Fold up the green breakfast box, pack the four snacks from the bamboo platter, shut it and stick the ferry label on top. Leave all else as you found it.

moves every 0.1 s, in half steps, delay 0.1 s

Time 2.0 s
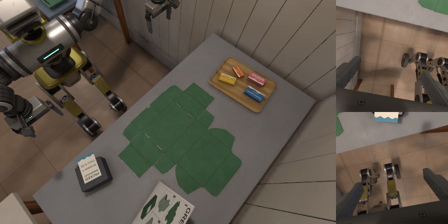C568 R386669307500600500430500428110e317626289 L490666430500600500431500428110e440617482

hold
R500496500 L500496500
R500486500e500486500 L500486500e500486500
R500472500e500470500 L500472500e500470500
R500458500e500458500 L500460500e500458500
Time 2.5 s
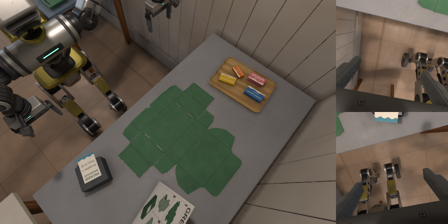C568 R386665307500600500430500428110e317622289 L490663430500600500431500428110e440614482

R500450500e500454500 L500450500e500454498
R500446500e502454502 L500446500e500454498
R500452500e500456500 L500452500e500458500
R500456500e500458500 L500456500e500458500
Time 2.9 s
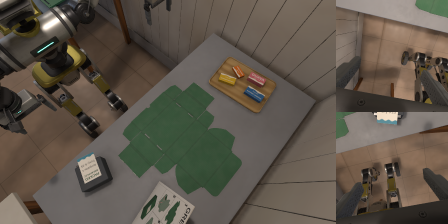C568 R386654307500600500430500428110e317613289 L490652430500600500431500428110e440604482

R500458500e500458500 L500458500e500456500
R500460500e500458500 L500460500e500456500
R500460500e500458500 L500460500e500458500
R500460500e500458500 L500458500e500458500
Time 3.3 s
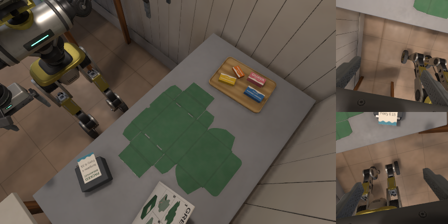C568 R386645307500600500430500428110e317604289 L490643430500600500431500428110e440595482

R500460500e500458500 L500458500e500458500
R500460500e500458500 L500460500e500458500
R500464500e500460500 L500466500e500460502
R500476500e498468498 L500476500e502468502
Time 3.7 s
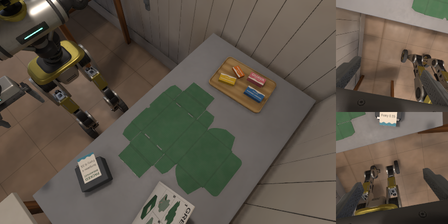C568 R386637307500600500430500428110e317595289 L490634430500600500431500428110e440586482

hold
hold
hold
hold
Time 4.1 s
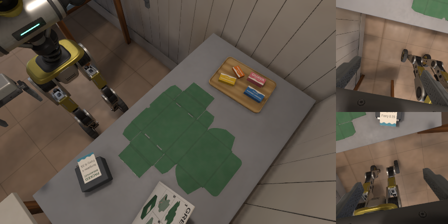C568 R386636307500600500430500428110e317593289 L490633430500600500431500428110e440584482

hold
B501500500
B509500503
B522500507
B536500512
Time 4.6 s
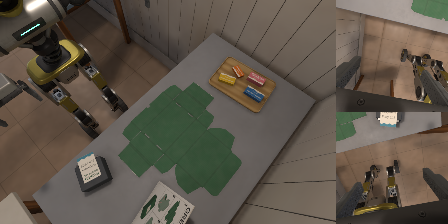C568 R389636305500600500431500427110e321593286 L492633429501600500431500427110e442584480

B547501515
B556501518
B561501520
B561501520
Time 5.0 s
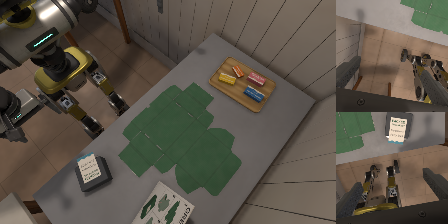C568 R412636291500600500435500424110e344593268 L508633421500600500435500424110e455584469

B557501518
B550501516
B540501513
B526500509
